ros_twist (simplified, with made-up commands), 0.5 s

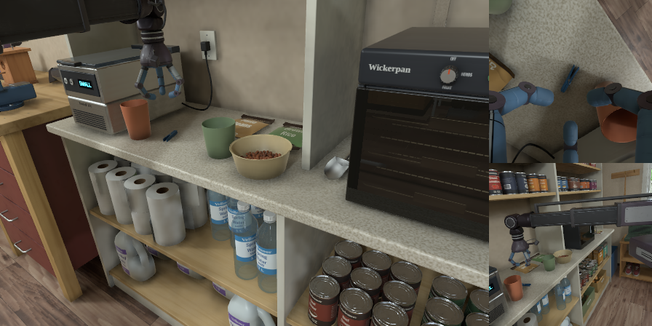R 357 727 135, 0 0 -100, -89 46 0, 42, tips 0 -30 133, 25 14 133, -25 14 133. Camera 454 -248 387, 12 89 -45, 99 -16 -5

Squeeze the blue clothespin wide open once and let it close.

twist: {linear: {x: -0.001, y: 0.002, z: -0.005}, angular: {x: 0.00, y: 0.00, z: 0.00}}
gripper: {position: 0.043}
thumb: {thumb_x: 0.000, thumb_y: 0.000, thumb_z: 0.000}
index: {index_x: 0.000, index_y: 0.000, index_z: 0.000}
middle: {middle_x: 0.000, middle_y: 0.000, middle_z: 0.000}
